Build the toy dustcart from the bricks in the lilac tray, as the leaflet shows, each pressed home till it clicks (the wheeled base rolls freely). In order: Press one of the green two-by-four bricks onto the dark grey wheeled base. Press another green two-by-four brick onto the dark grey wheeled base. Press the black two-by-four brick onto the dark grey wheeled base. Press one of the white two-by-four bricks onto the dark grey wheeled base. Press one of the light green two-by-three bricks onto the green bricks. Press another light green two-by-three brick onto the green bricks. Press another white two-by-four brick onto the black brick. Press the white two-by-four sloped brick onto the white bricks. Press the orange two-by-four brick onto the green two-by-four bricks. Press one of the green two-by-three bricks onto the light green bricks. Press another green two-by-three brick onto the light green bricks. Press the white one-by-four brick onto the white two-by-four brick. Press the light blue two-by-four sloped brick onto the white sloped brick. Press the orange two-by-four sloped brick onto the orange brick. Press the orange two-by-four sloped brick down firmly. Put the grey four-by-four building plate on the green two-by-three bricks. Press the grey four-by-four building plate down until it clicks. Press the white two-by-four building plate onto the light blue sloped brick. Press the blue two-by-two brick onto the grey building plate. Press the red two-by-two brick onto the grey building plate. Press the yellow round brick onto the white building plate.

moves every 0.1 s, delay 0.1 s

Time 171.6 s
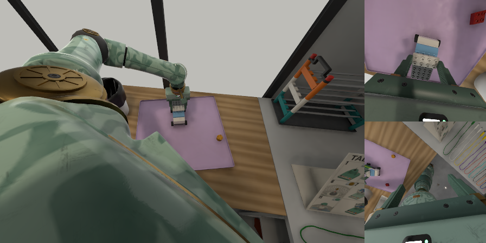C556 R585542269500600499569500427110e609497201 L493641366500600500401500490063e432552349 E547556

hold
L500500499
hold
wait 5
L500504501
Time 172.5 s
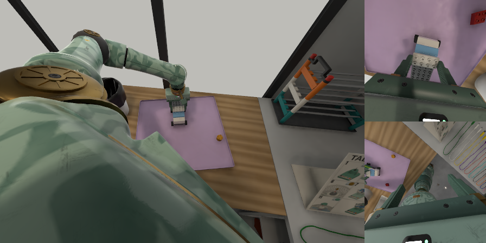C556 R585542269500600499569500427110e609497201 L493642366500600500401500490063e432552349 E547556

L500509502500500501500
L499508502
L500505501
hold
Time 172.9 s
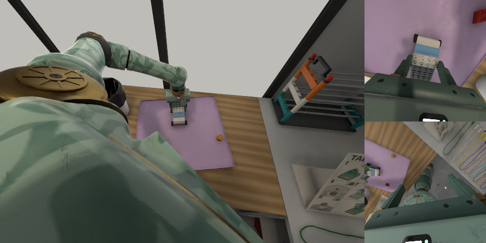C556 R585542269500600499569500427110e609497201 L492645367499600500401499490063e434553349 E547556

L500501499
L500503499
L500506500
L500509500
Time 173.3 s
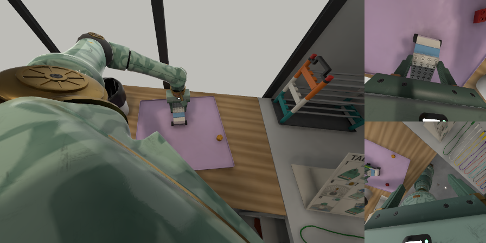C556 R585542269500600500569500427110e609497201 L493646367499600500401499490063e434554349 E547556

L500511499
L500512499
hold
L500506499
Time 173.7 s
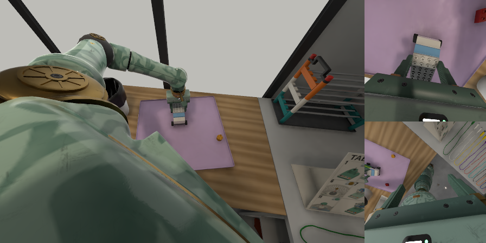C556 R585542269500600500569500427110e610497202 L493646368499600500401499490063e435554350 E547556

L500502499
L500501500
hold
hold
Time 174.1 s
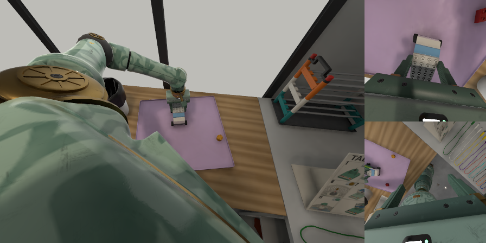C556 R585542269500600499569500427110e609497201 L492646367499600500401499490063e434554349 E547556

hold
hold
hold
hold
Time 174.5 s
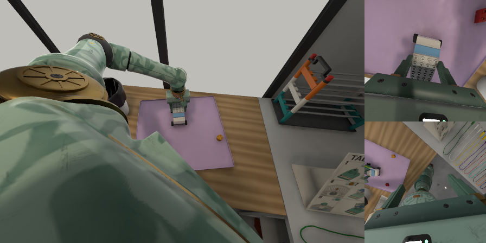C556 R585542269500600500569500427110e609497201 L492646367499600500401499490063e434554349 E547556

hold
hold
L500500499500500500510
L500499499500500500509
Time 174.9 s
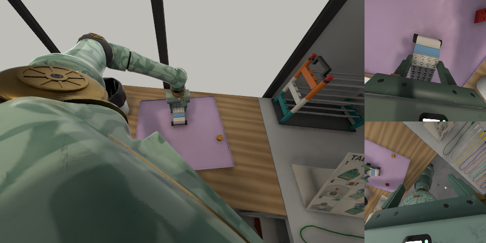C556 R585542269500600500569500427110e609497201 L493646367499600500401499490063e434554349 E547556

L500498500
L500494500
L499486499
L497479496500502500500
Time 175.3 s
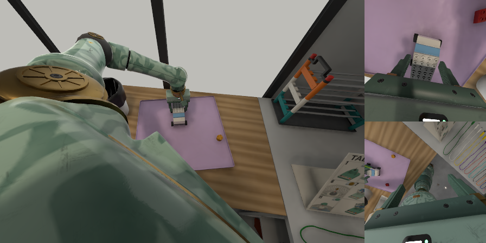C556 R585542269500600499569500427110e609497201 L493644367499600500401499490072e434554349 E547556

L488483483500506500500
L478491469500511500500
L471501459500515500500
L469507455500519500500
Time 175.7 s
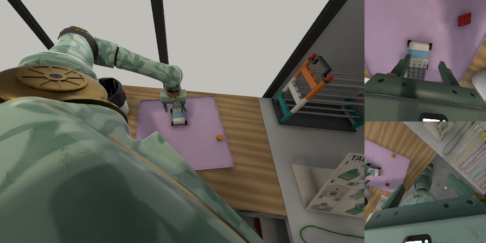C556 R585542269500600499569500427110e609497201 L486639357500600501400500502072e426549347 E547556

L469511454499522500500
L469512454499524500500
L469512454500524500500
L468513453500525500500
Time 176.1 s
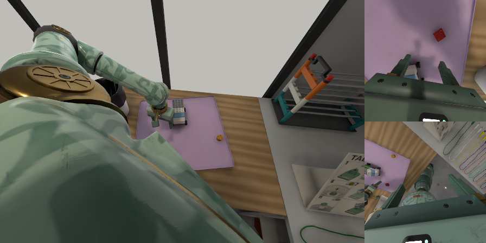C556 R585542269500600499569500427110e609497201 L473643337500600500406500535072e416546342 E547556

L469513454500526500500
L469512454500525501500
L469512455500524501500
L469513455499523500500
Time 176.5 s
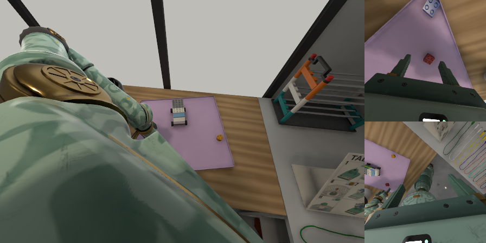C556 R585542269500600499569500427110e609497201 L460648317500600501426499567072e411545338 E547556

L470516455499520500500
L472519458500517500500e506519500
L480520470500512500500e509520502
L489519483500508500500
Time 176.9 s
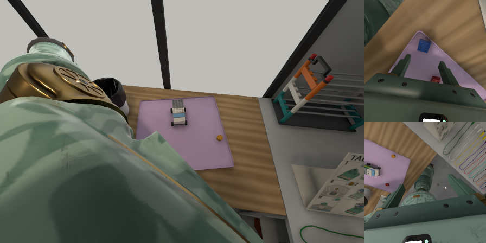C556 R585542269500600500569500427110e610497201 L448656298500600500448500585072e411551337 E547556

L495514492
L499508498
L500504500500500500500
L500501500
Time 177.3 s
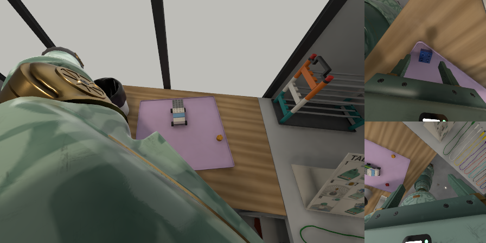C556 R585542269500600499569500427110e610497201 L446661295500600500451500587072e414557337 E547556

hold
hold
hold
L501500500500500500472
L501501500
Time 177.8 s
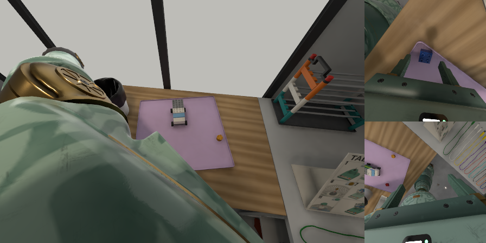C556 R585542269500600499569500427110e610497201 L446661296500600500452500587067e414557337 E547556

L501503500
L501504500500499500500
L501507500
L501509500
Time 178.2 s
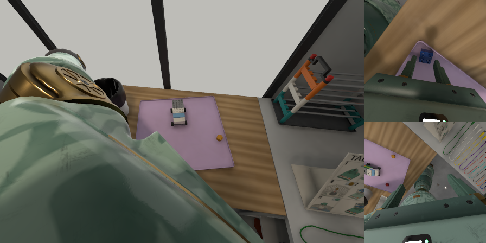C556 R585542269500600499569500427110e609497201 L446663296500600500451500587044e415558337 E547556

L500508500
L500505500
L500503500
L500501500
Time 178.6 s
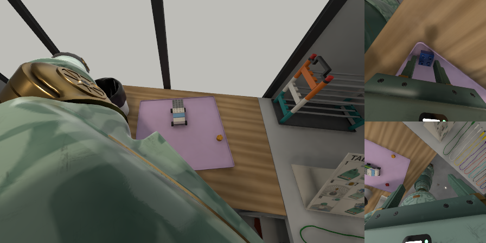C556 R585542269500600499569500427110e610497201 L446666296500600500451500587044e416561337 E547556

hold
hold
L500499500500500500476
hold
hold
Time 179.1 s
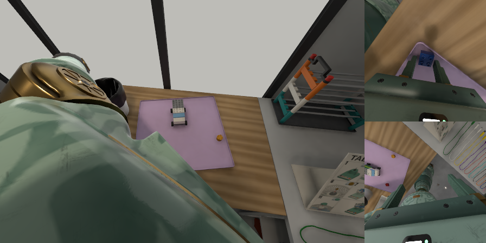C556 R585542269500600499569500427110e610497201 L446666296500600500451500587031e416561337 E547556

hold
L500497500
L500490500
L504484507500501500500
L510479519500502500500
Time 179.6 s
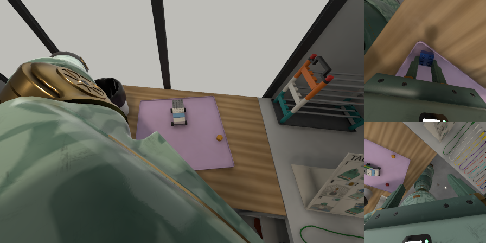C556 R585542269500600499569500427110e609497201 L446664296500600500451500587031e415560337 E547556

L516478531500504500500
L522479541500505500500
L526481547500506500500
L527483550500506500500
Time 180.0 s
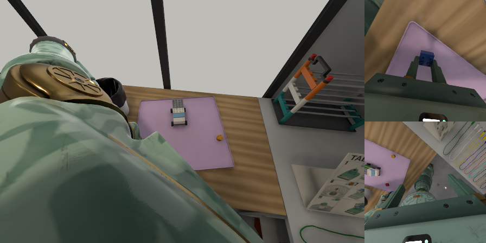C556 R585542269500600499569500427110e610497201 L453655308500600500456500590031e412549338 E547556

L527485550500507500500
L528484550500508500500
L528484549500508500500
L527484548500508500500
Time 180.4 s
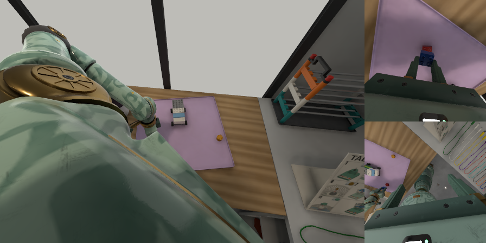C556 R585542269500600499569500427110e610497201 L465648330500600500466500594031e413545339 E547556

L527484549500508500500
L527484549500508500500
L527485548501507500500e521502512
L527485548501507500500e524501513
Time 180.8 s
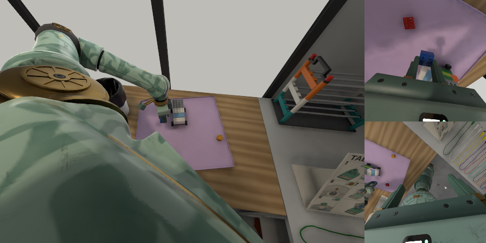C556 R585542269500600500569500427110e610497201 L476642352500600499477501597031e418546343 E547556

L528486550501507500500
L528488551500506500500
L524495543500504500500
L517505529501503500500
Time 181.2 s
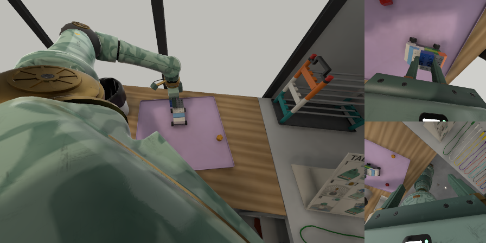C556 R585542269500600500569500427110e609497201 L488636374500600499487501599031e430548349 E547556

L509510516
L502509506
L499506500
L499503499
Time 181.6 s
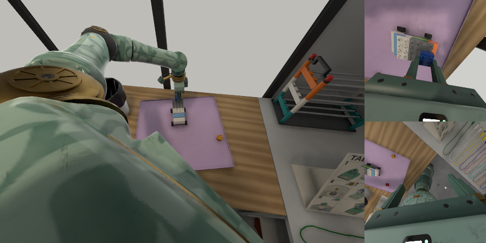C556 R585542269500600499569500427110e609497201 L493639383500600500490500599031e438551351 E547556

hold
hold
hold
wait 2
L500502499
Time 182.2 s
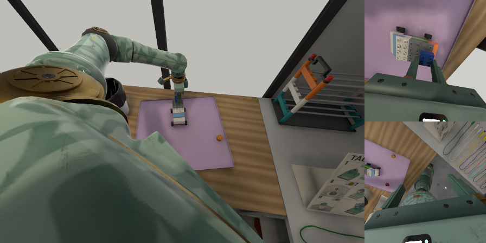C556 R585542269500600499569500427110e609497201 L493640383500600500490500599031e438551351 E547556

L500505499501500500500
L500505499
L500504499
hold
